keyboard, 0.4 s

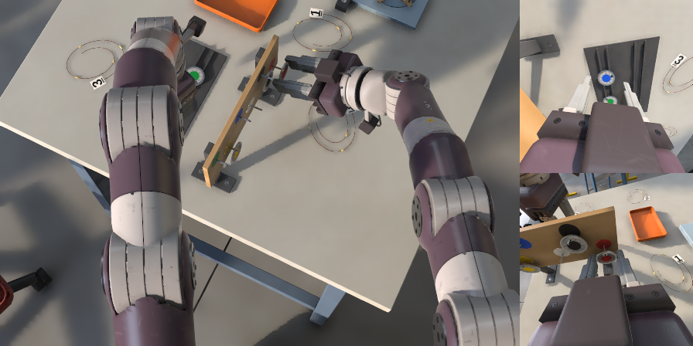R 50 1209 548, -79 48 38, 45 1 90, 37. L -149 1253 520, -1 100 -1, -71 0 71, 55. Base. Camera 2160, 0 95 30, 100 0 0

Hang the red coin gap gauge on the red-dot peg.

R> a7 f1 w3 x11
